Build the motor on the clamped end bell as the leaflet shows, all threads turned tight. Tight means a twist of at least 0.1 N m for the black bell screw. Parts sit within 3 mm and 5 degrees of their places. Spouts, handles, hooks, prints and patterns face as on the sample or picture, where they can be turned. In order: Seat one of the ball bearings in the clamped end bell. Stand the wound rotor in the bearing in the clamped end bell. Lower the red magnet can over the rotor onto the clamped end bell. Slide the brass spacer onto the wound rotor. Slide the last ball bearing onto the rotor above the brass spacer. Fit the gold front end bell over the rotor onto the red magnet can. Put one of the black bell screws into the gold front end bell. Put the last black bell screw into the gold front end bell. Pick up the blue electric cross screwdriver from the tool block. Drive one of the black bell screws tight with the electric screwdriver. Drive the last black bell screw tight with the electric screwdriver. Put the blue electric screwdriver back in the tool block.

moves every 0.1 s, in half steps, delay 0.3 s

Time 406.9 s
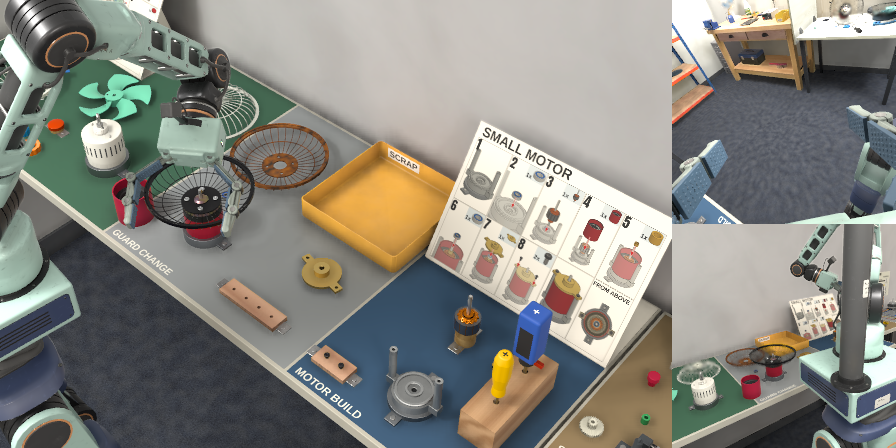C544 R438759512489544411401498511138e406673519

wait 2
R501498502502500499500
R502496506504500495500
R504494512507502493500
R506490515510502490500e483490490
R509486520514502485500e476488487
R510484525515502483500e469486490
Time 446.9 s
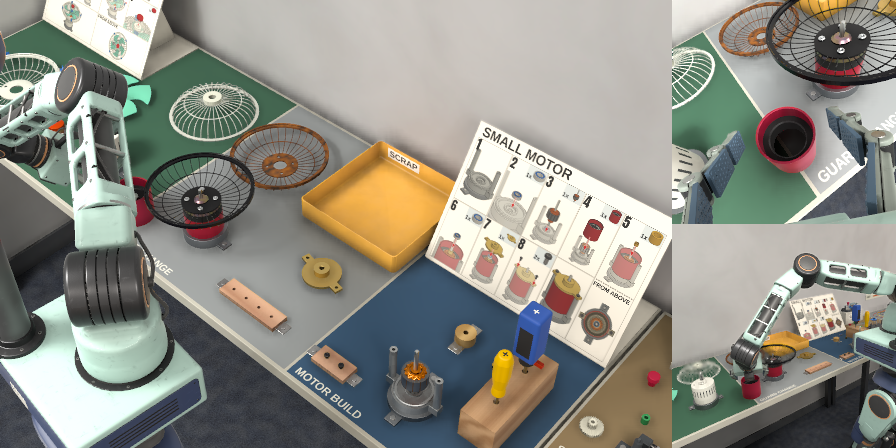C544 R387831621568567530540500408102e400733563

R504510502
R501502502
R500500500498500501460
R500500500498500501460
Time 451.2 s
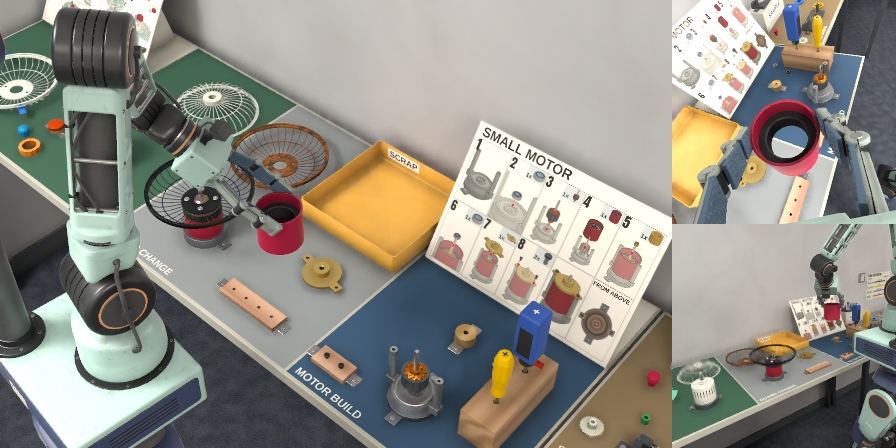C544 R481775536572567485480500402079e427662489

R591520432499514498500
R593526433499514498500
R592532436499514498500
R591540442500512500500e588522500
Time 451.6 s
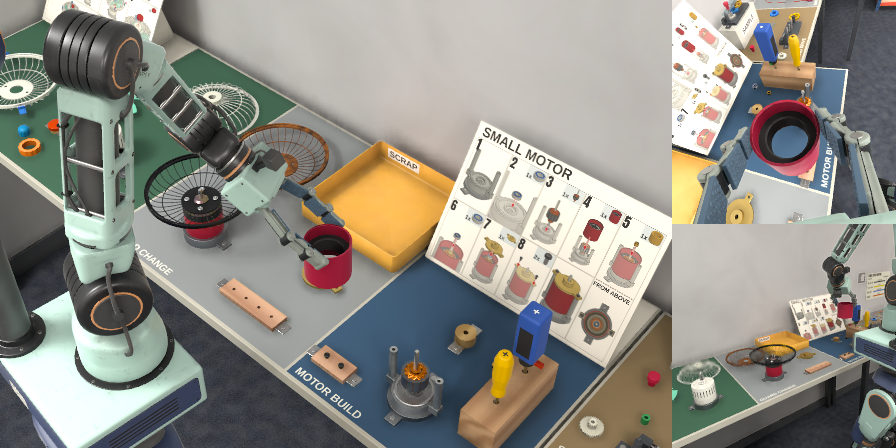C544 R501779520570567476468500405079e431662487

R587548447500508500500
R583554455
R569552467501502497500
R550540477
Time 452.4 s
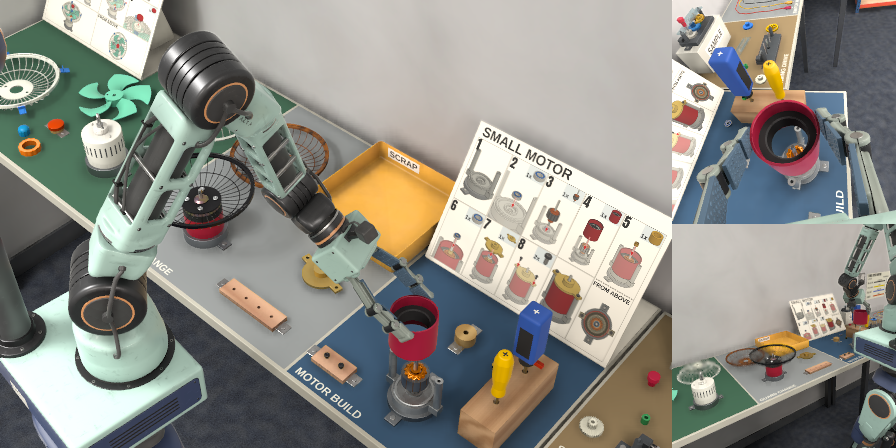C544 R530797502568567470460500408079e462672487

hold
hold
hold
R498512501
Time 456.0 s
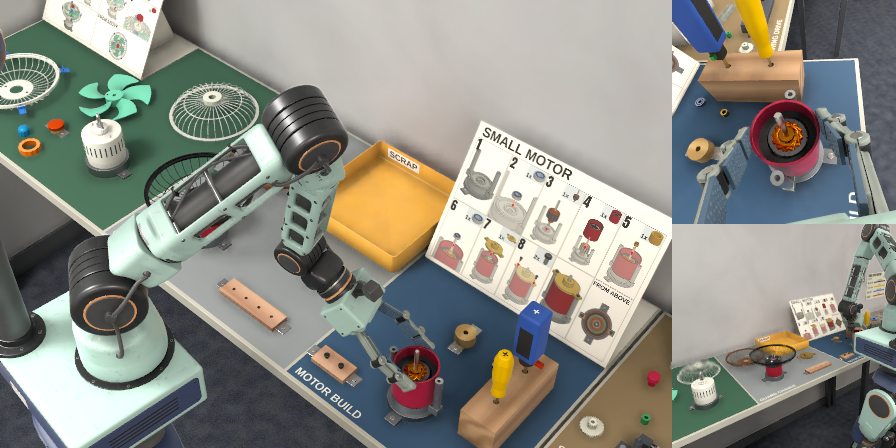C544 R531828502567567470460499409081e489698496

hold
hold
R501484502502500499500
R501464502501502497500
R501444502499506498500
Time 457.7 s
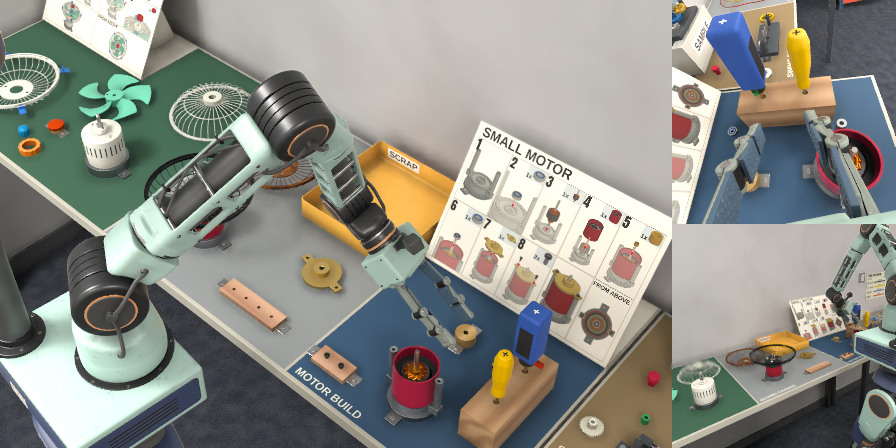C544 R552818515562567459446499416047e489701501

R538560520
R525546507502502499500e518550509
R516534499e514534500
R509518496
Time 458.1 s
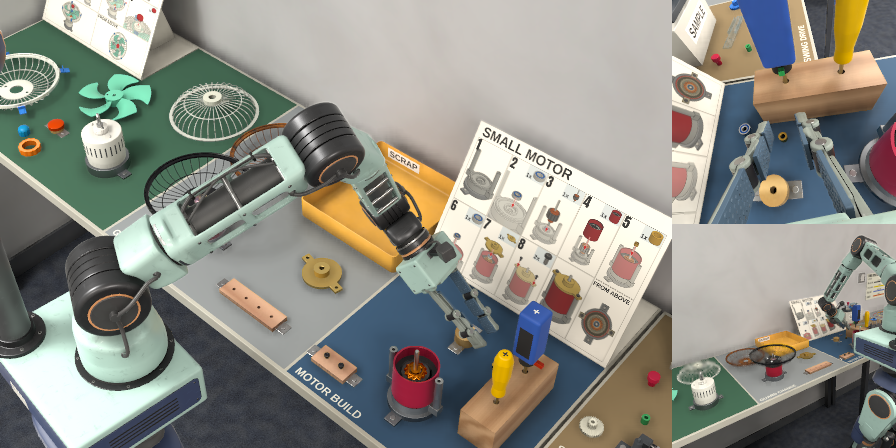C544 R565835522560566455441499419031e496718508

hold
hold
R502516496
R509534492
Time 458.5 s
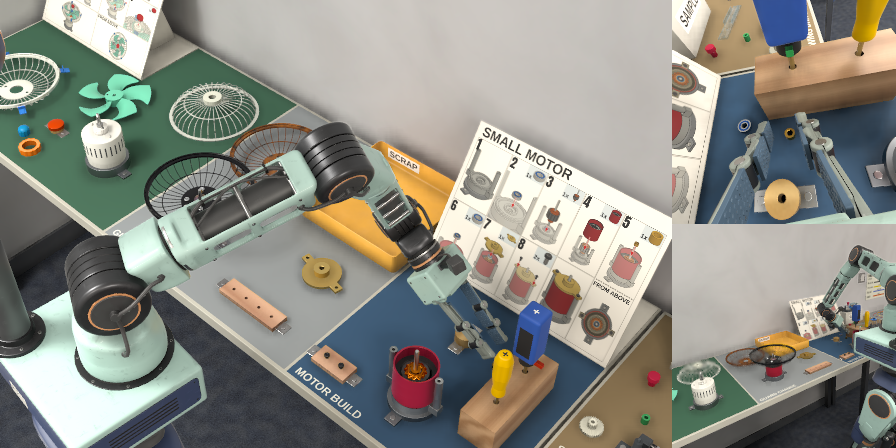C544 R567839522560566455440500420031e498723508

R510540490
R510536490
R505522494
hold
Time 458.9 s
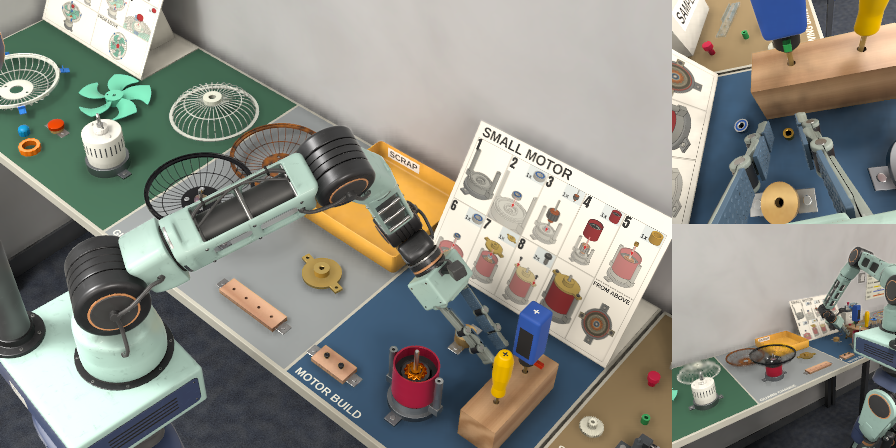C544 R569845521560566455440500420031e499727509

hold
R500500500502500499469
hold
R500500500500500500500
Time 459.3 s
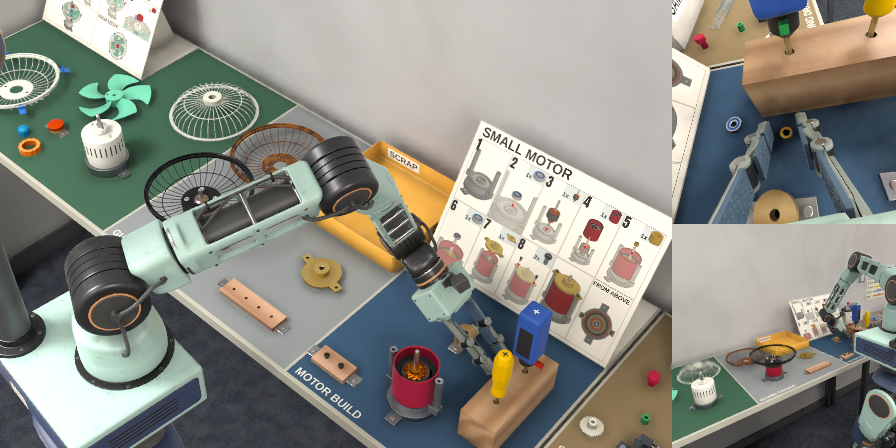C544 R569848520560566455440500420031e500730509

hold
hold
hold
hold
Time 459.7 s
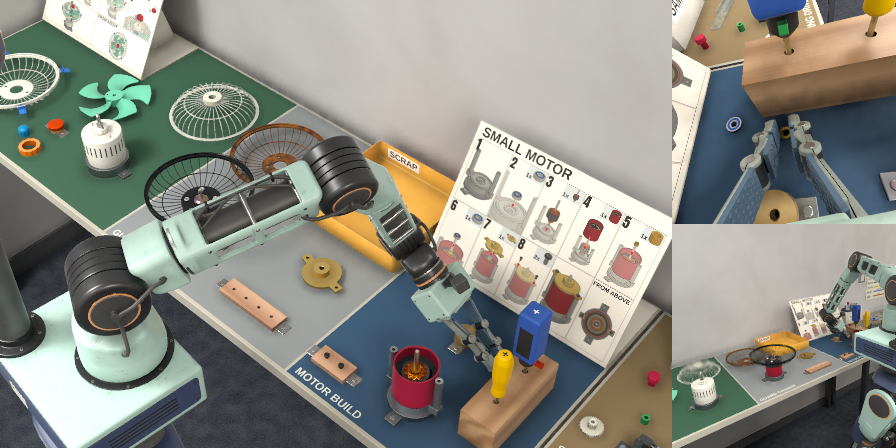C544 R570848520560566455440500420013e500729509

hold
hold
hold
R494486502
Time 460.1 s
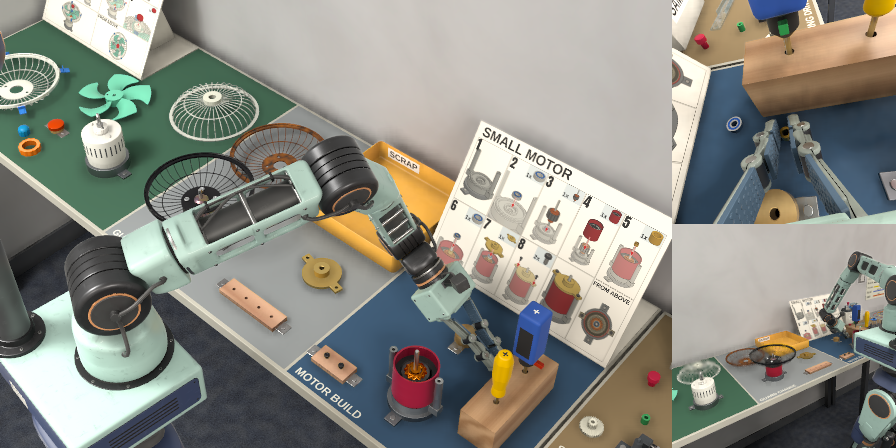C544 R569848520560566455440500420013e500729509

R487470502
R476450497e491454487
R466436490500498500500e485436479
R455422478e476418475
R445416473498498501500e465408473
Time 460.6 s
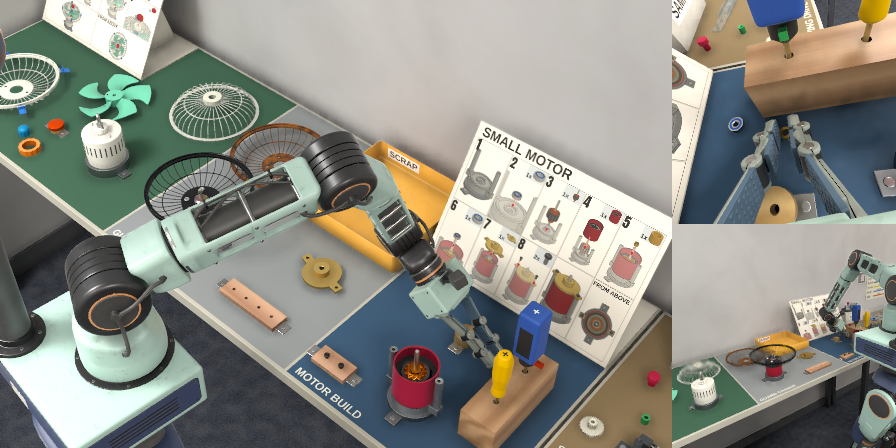C544 R567843520561566456441500419013e498723508

R437416466498498501500e458408471
R433420463498496501500e452412470
R428426462498496501500e448416468
R425434459498498501500
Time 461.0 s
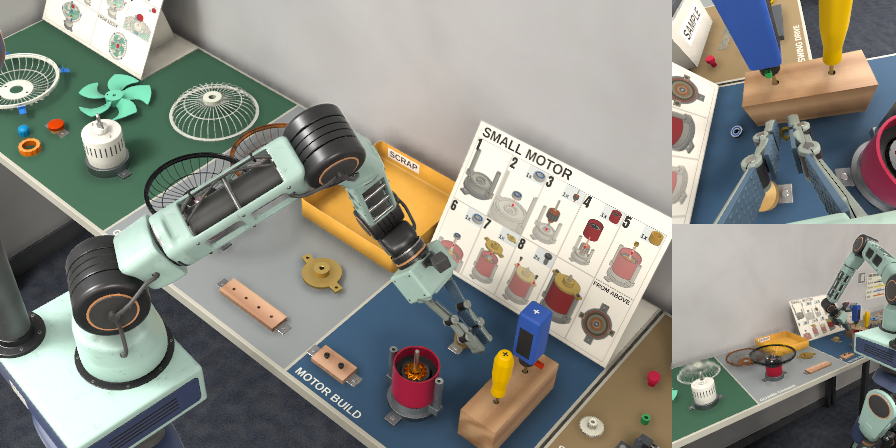C544 R555824515562566458443501418013e491704502

R429448461500498500500
R433460463500498500500
R447476473498498501500
R464486483
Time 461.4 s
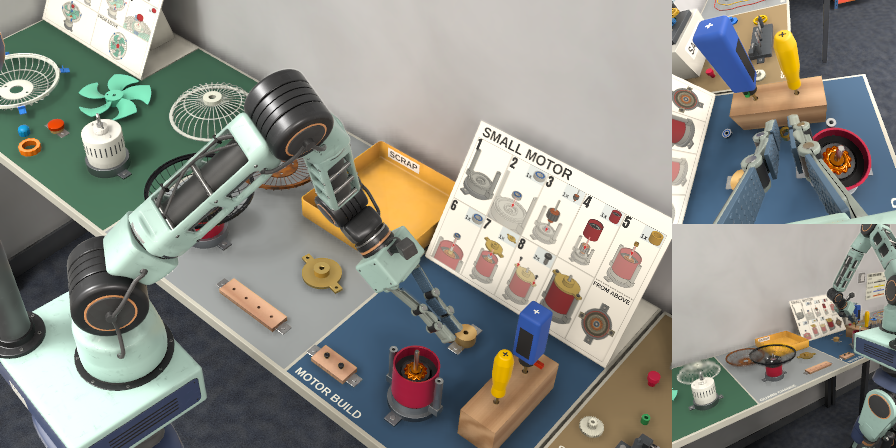C544 R541811508563566460446501416013e479687495

R484494491498500501500
hold
hold
hold
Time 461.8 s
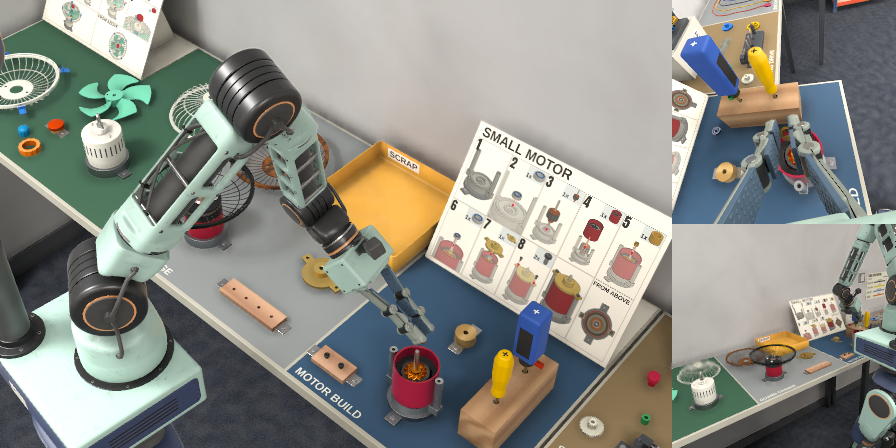C544 R531806503564566461447500415013e473681493

R497512499
R494524499
R494530499
R496528501
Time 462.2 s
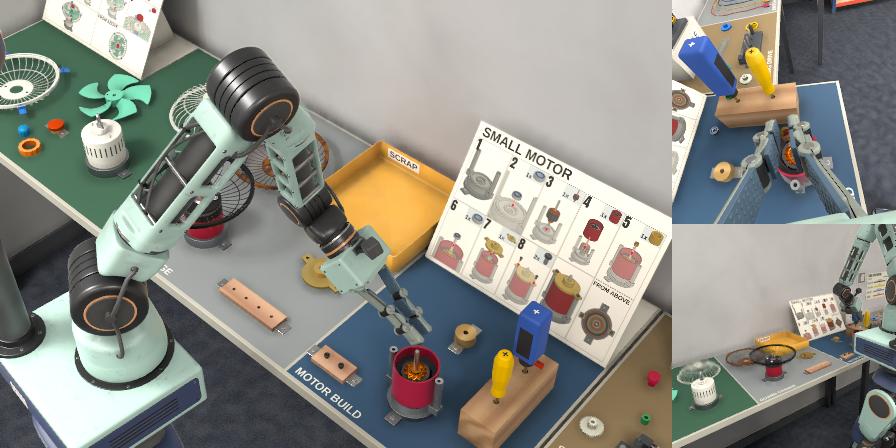C544 R531807502564566461447500415013e474682494

R497522499
R500516500e517516500
R500510500
hold
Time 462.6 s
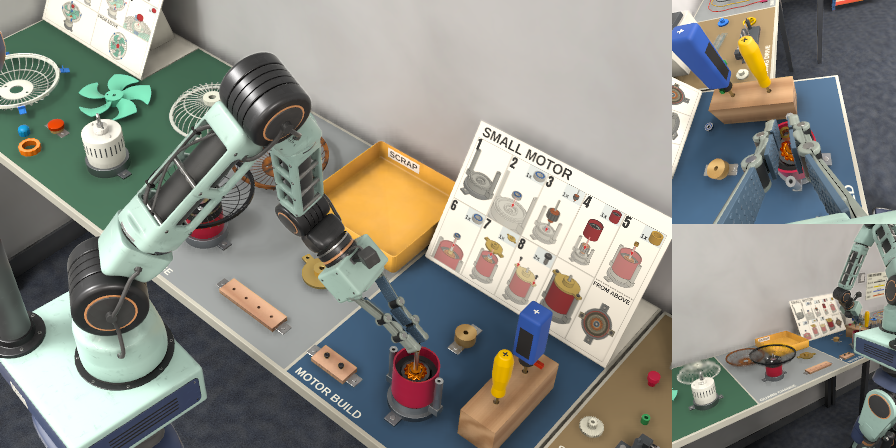C544 R530813502564566461447500415013e478686496

hold
R500494500
R500480500
R502466499
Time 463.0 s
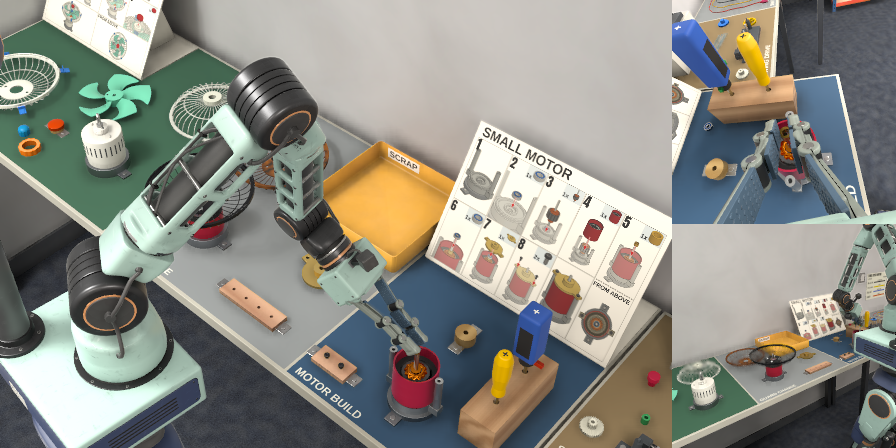C544 R530813502564565460447500415013e479687496

R499466498
R500478500
hold
hold
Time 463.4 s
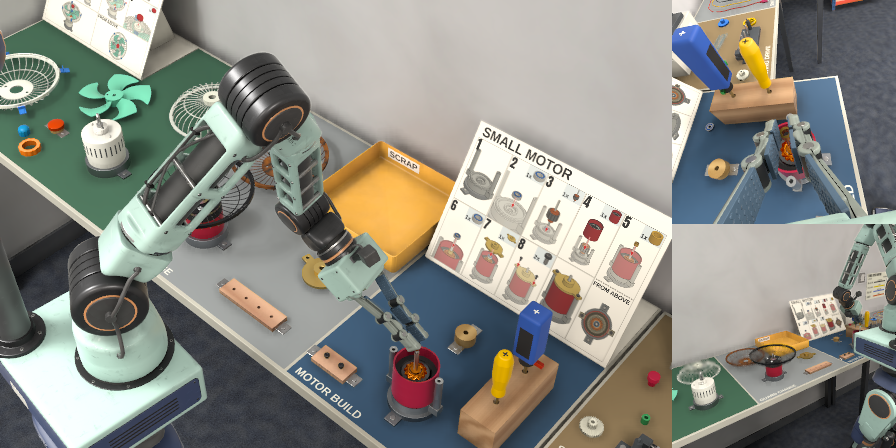C544 R530808502564566461447500415013e474682494

R500500500
R500502500
R500512500
R501522502
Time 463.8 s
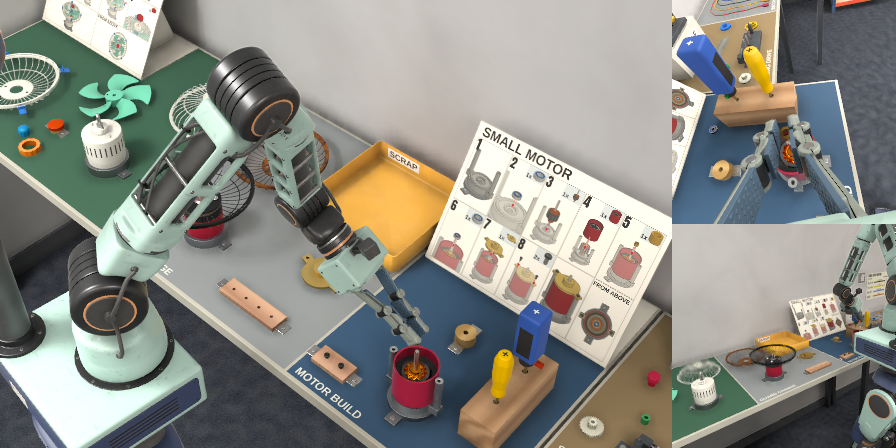C544 R530807502564566461447500415013e473681493

R501526502
R501526502
R500522500
R500516500
